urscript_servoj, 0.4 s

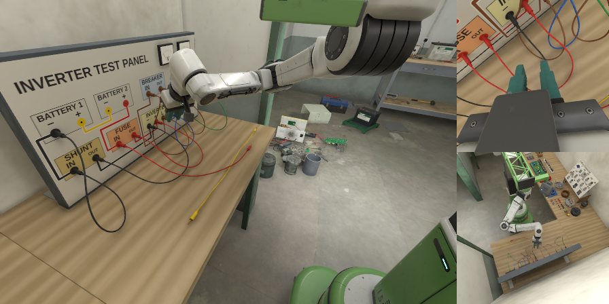R joints 61 66 -103 133 29 -102 95, 816 -52 203, 51 -27 -82, -46 -89 0, 24. Torso joints 531. Base. Camera 388 475 518, 31 -76 -57, -91 -41 5
servoj([1.0655, 1.1592, -1.7973, 2.3199, 0.5040, -1.7766, 1.6523])
rq_move(190)
set_torso([0.531])
set_base([0.000, 0.000, 0.0000])

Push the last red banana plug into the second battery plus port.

servoj([1.3144, 1.1033, -1.9485, 2.4202, 0.3904, -1.8572, 1.7704])
set_torso([0.530])
set_base([0.000, 0.000, 0.0001])
